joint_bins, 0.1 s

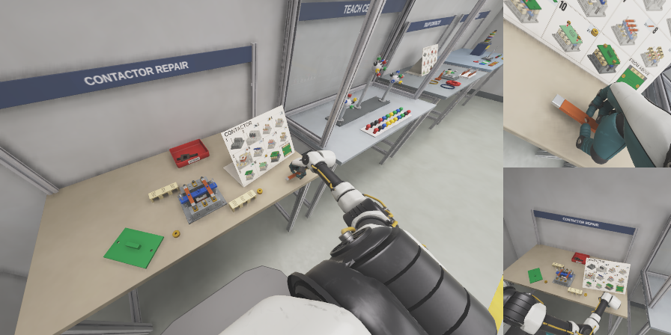R joints 9 47 70 59 -50 -21, 448 -564 24, 0 0 -100, 100 3 0, 4, tips 18 33 106, 18 60 107, 7 44 68, -10 40 61, -21 40 55. Torso joints 455. Base. Head -32 46. Camera 60 -49 708, 59 -36 -72, -52 -85 0

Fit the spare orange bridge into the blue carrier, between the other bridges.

124 136 139 131 125 138 0 128 128 128 128 128 128 128 128 127 128 128 127 128 128 127 128 128 128 128 128 128
